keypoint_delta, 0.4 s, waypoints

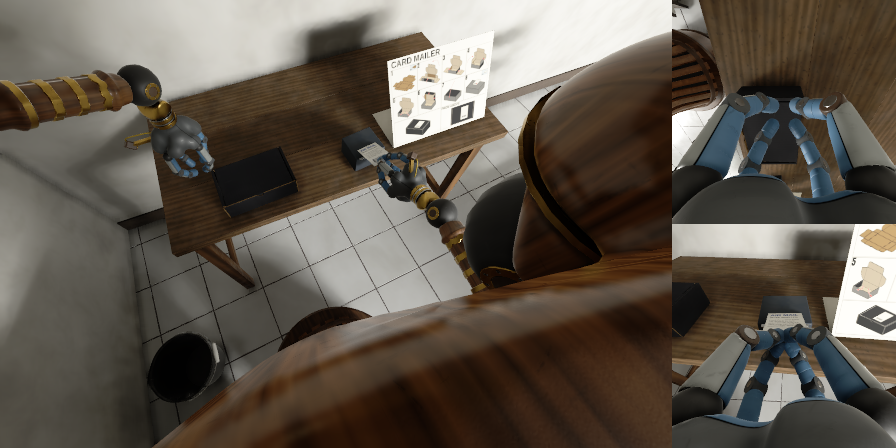R 159 770 579, -45 31 84, 73 67 14, 1, tips 0 -10 177, 10 -1 178, 1 10 178, -9 0 178. L -423 714 526, 0 100 0, -94 0 35, 29, tips 0 25 179, 24 0 178, 0 -24 179, -24 0 178. Base. Camera 1682, 0 91 42, 100 0 0

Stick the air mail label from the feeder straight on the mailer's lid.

R515452473502503500496497498t500524482i464501470m499466472r535500472 L500500500496499501504499498t500500500i500500500m500500500r499500500 B500500500
